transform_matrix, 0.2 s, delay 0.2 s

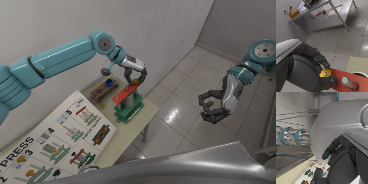R 255 -250 253, 19 63 -75, -94 34 5, 13, tips 17 27 106, 17 67 108, 6 43 74. L 458 -65 208, 0 0 -100, -1 100 0, 22, tips 25 -28 124, 26 -65 126, 6 -63 125. Base. Camera 111 -13 624, 56 -10 -82, -18 -98 0
right matrix: -0.289 -0.939 0.186 0.255 -0.695 0.339 0.634 -0.250 -0.658 0.054 -0.751 0.253; gripper: 0.013; thumb: 0.017 0.027 0.106; index: 0.017 0.067 0.108; middle: 0.006 0.043 0.074
left matrix: -1.000 -0.014 -0.001 0.458 -0.014 1.000 -0.002 -0.065 0.001 -0.002 -1.000 0.208; gripper: 0.022; thumb: 0.025 -0.028 0.124; index: 0.026 -0.065 0.126; middle: 0.006 -0.063 0.125
base: 0.000 0.000 0.000

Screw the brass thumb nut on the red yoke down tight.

right gripper: 0.014; thumb: 0.016 0.027 0.106
left matrix: -1.000 -0.021 -0.002 0.457 -0.021 1.000 -0.001 -0.065 0.002 -0.001 -1.000 0.218; gripper: 0.037; thumb: 0.017 -0.021 0.124; index: 0.024 -0.073 0.125; middle: 0.007 -0.074 0.125
